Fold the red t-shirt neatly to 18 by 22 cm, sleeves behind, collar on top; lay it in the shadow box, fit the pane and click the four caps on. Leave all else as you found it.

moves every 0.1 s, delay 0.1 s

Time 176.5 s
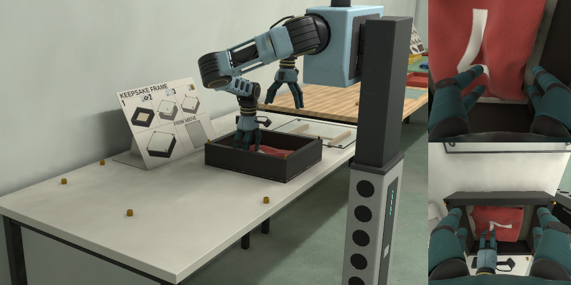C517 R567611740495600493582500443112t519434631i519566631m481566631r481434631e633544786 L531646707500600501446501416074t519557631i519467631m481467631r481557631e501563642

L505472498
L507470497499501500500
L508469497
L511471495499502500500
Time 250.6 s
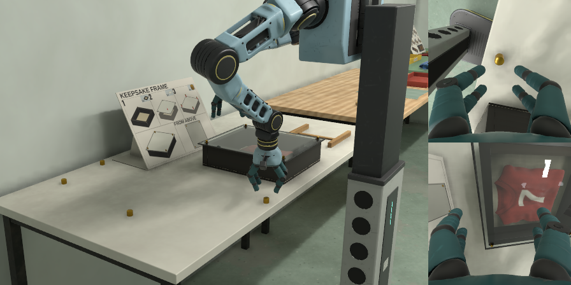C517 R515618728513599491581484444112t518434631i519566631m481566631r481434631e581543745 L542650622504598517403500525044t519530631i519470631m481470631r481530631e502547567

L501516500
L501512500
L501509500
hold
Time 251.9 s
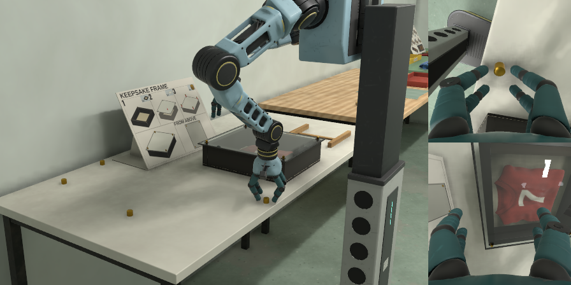C517 R515618728513599491581484444112t518434631i519566631m481566631r481434631e581543745 L541656621504599516403499525030t519522631i519476631m481476631r481523631e503550570

Lt500495500i500504500m500504500r500496500
Lt500495500i500504500m500504500r500496500
Lt500495500i500504500m500504500r500496500
Lt500495500i500504500m500504500r500496500
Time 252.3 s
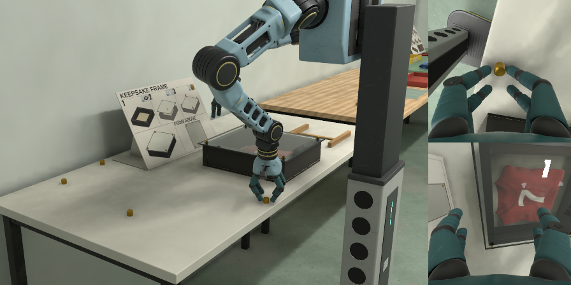C517 R515618728513599491581484444112t518434631i519566631m481566631r481434631e581543745 L541656621504599516403499525020t519517631i519480631m481480631r481520631e503550570

Lt500495500i500504500m500504500r500496500
Lt500495500i500504500m500504500r500496500
Lt500501500i500499500m500499500r500496500
Lr500496501
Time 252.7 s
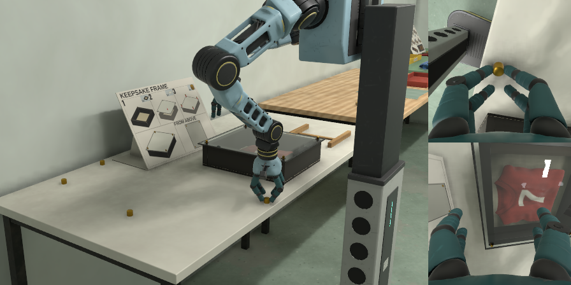C517 R515618728513599491581484444112t518434631i519566631m481566631r481434631e581543745 L541656621504599516403499525015t519513632i519482631m481484631r481515631e503550570

Lr500496500
Lr500495500
Lr500495500
Lr500495500
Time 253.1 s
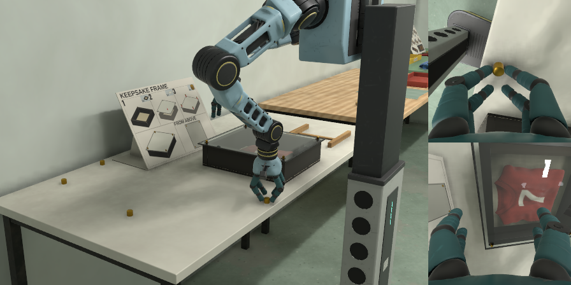C517 R515618728513599491581484444112t518434631i519566631m481566631r481434631e581543745 L541656621504599516403499525017t519515631i519481631m481482631r481509631e503550570

Lr500495500
Lt500496499i500506499m500505499r500495498
Lt500489496i500516495m500515495r500487493
Lt500497500i500500501m500504500r500499500
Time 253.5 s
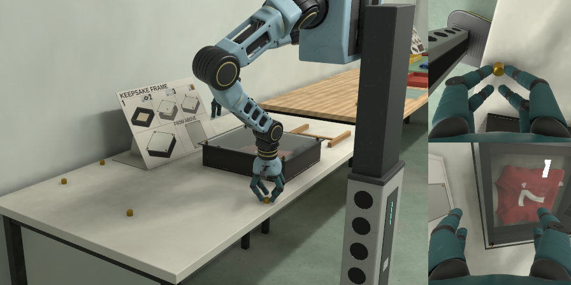C517 R515618728513599491581484444112t518434631i519566631m481566631r481434631e581543745 L541656621504599516403499525013t519513631i519484631m481487630r481502629e503550570

Lt500501500i500498500m500502501
L501499500m500501502
L501499500500499499500m500503501
L501497500m500504500
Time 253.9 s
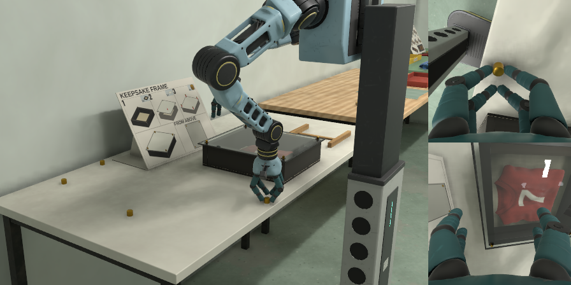C517 R515618728513599491581484444112t518434631i519566631m481566631r481434631e581543745 L541656621504599516403500525017t519514631i519481631m481489631r481504631e503550570

L501496500m500505500
L501493500m500506500
L501491500i500501500m500504500
L501492500t500493498i500511497m500511495r500489495
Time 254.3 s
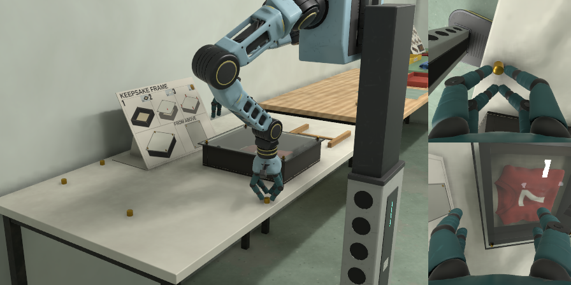C517 R515618728513599491581484444112t518434631i519566631m481566631r481434631e581543745 L541654621505599516403500525017t519514631i519481631m481492632r481506631e502549569

Lt500487495i500521492m500519489r500479489
Lt500496501i500504501m500503500r500499500
L501499500t500500502i500499503m500503500
Lt500500502i500498503
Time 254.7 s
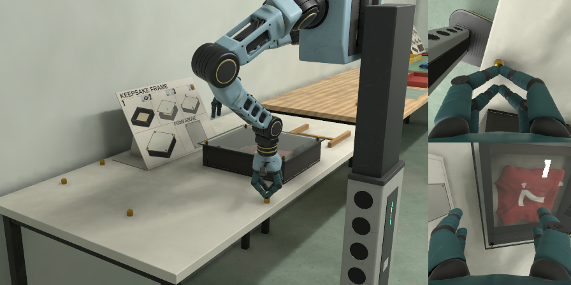C517 R515618728513599491581484444112t518434631i519566631m481566631r481434631e581543745 L541653621505599516403500525002t519508631i519490631m481493632r481506632e502549568

Lt500496501i500503501
Lt500506500i500497500m500494498r500507499
L502499500501501501500t500518500i500484500m500483499r500518499
L503499501t500518500
Li500489500
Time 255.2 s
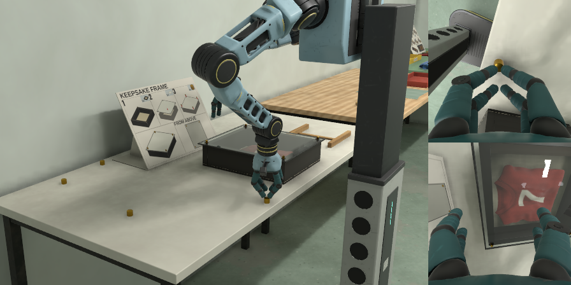C517 R515618728513599491581484444112t518434631i519566631m481566631r481434631e581543745 L542653622504598517403500525019t519517631i519483631m481484631r481516631e503549568

Lt500504500
hold
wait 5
L501501500
L501503500
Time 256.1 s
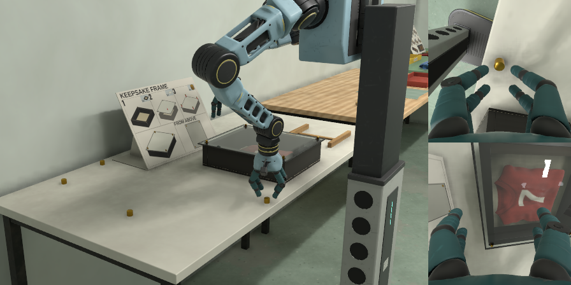C517 R515618728513599491581484444112t518434631i519566631m481566631r481434631e581543745 L542653622504598517403500525033t519525631i519476631m481476631r481524631e503549568

L501505500
L502506500
L502506500
L502506500
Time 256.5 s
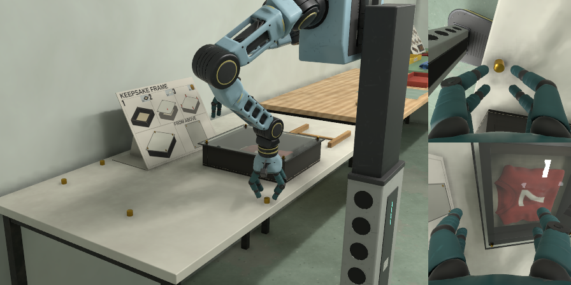C517 R515618728513599491581484444112t518434631i519566631m481566631r481434631e581543745 L542654622504598517403499525033t519525631i519476631m481476631r481524631e503550569

L501505500
hold
hold
hold
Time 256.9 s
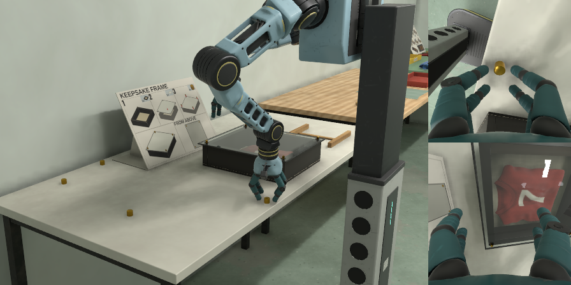C517 R515618728513599491581484444112t518434631i519566631m481566631r481434631e581543745 L542656622504598517403500525033t519525631i519476631m481476631r481524631e503551570

hold
L501501499
hold
L501501499499500499500
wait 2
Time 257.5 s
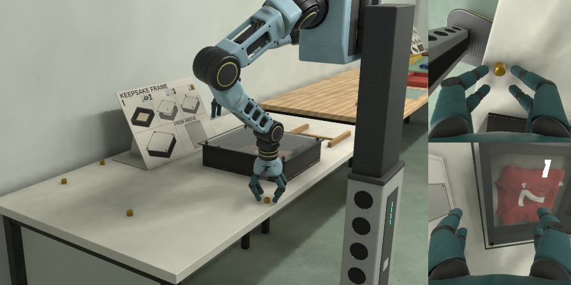C517 R515618728513599491581484444112t518434631i519566631m481566631r481434631e581543745 L542656622505598517403500525033t519525631i519476631m481476631r481524631e503551570

L501500500500500500500
hold
hold
Lt500491500i500506500
Lt500488499i500510498
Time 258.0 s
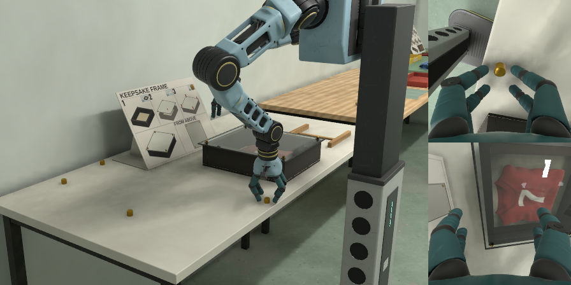C517 R515618728513599491581484444112t518434631i519566631m481566631r481434631e581543745 L542657622505598517403501525030t519523631i519477631m481476631r481524631e503551570

Lt500487497i500510497
Lt500486496i500510497
Lt500486495i500510497
Lt500486494
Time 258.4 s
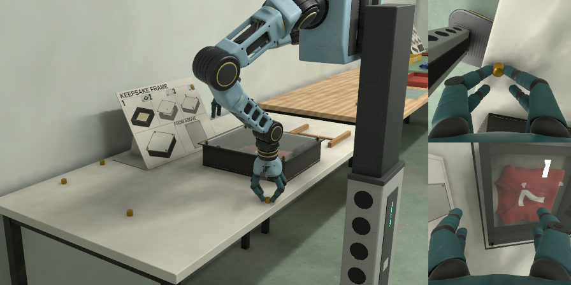C517 R515618728513599491581484444112t518434631i519566631m481566631r481434631e581543745 L542657622505598517403501525013t519510630i519481631m481476631r481524631e503551570

Lt500485492i500511496
Lt500485492
Lt500485491
hold
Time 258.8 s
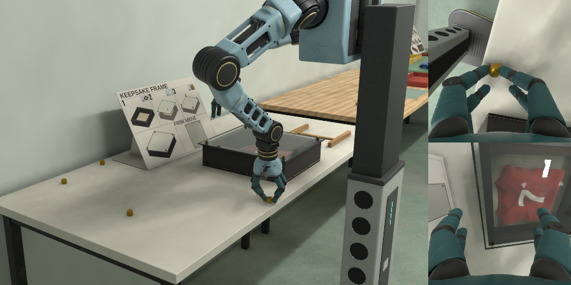C517 R515618728513599491581484444112t518434631i519566631m481566631r481434631e581543745 L542657621505598517403501525012t519504626i519476632m481476631r481524631e503551570

hold
hold
hold
hold
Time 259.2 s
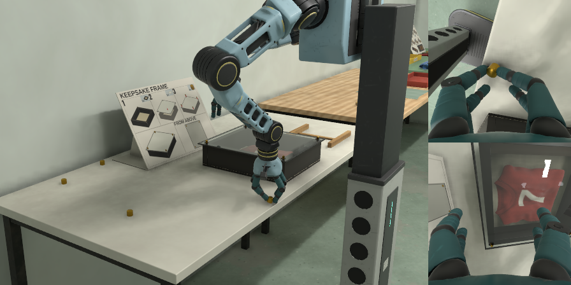C517 R515618728513599491581484444112t518434631i519566631m481566631r481434631e581543745 L542657622505598517403501525011t519502625i519475632m481476631r481524631e503551570

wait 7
Lt500495497i500509498
Lt500501500i500501500
Lt500502500i500498500m500498500r500502500
Lt500504501i500496500m500495500r500505500
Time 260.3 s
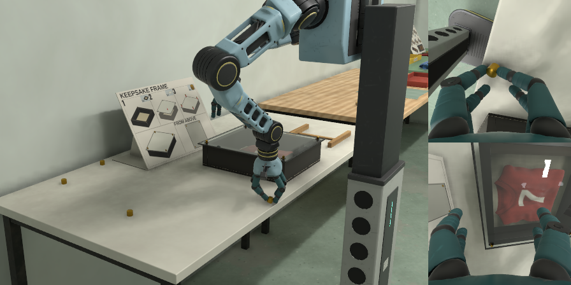C517 R515618728513599491581484444112t518434631i519566631m481566631r481434631e581543745 L542657622505598517403501525015t519504625i519473632m481476631r481524631e503551570

Lt500513503i500495500r500505500
Lt500517504i500497499m500500499r500501500
Lt500515504i500502499m500502500r500498500
Lt500509502i500505499m500502500
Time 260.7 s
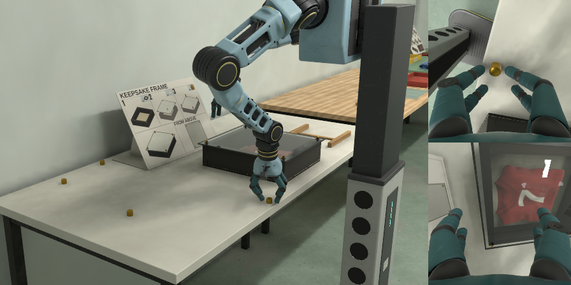C517 R515618728513599491581484444112t518434631i519566631m481566631r481434631e581543745 L542657622505598517403501525032t519518629i519470632m481473631r481528631e503551570

hold
Lt500503501
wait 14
L502499499500500501500
L504499499
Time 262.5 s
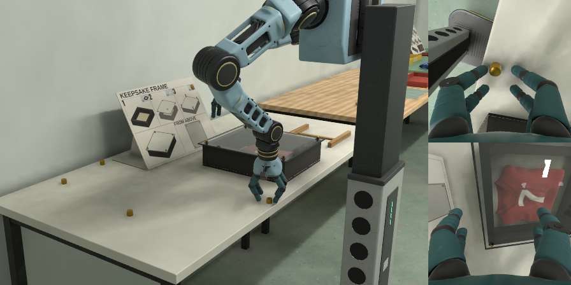C517 R515618728513599491581484444112t518434631i519566631m481566631r481434631e581543745 L542657622505598517403500525035t519525631i519474631m481474631r481526631e503551570

L505499499
L506499499
hold
hold
